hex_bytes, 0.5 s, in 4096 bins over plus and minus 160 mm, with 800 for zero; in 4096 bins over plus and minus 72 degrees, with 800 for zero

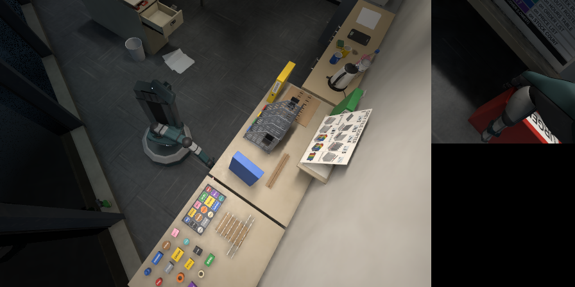R 93 2106 493, 0 100 0, 88 0 -48, 96, tips 15 -10 124, 21 103 125, 4 105 125. Base. Camera 2286, 3 93 36, 100 -3 0

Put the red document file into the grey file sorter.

7E57FF8018008008070008008008008047FC803800800800800800800
